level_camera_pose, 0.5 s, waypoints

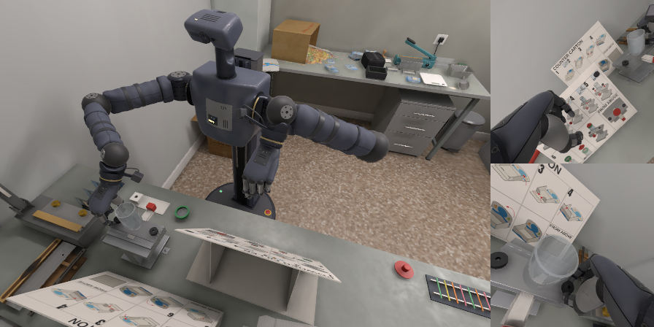R -422 659 391, 1 100 0, -48 0 -87, 9, tips 16 29 124, 17 62 125, 7 44 63, -10 42 56, -22 41 51. L 25 497 387, 0 100 0, 47 0 88, 18, tips 16 -24 124, 15 -70 125, 6 -44 74, -10 -40 66, -21 -39 60. Base. Camera 811, 0 72 70, 100 0 0
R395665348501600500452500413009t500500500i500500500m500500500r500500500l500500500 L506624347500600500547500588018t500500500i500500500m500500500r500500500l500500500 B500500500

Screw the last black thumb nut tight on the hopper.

R395664348500600500452501412014t499497500i501504500m500500501r500499501 Li500500499r500500499
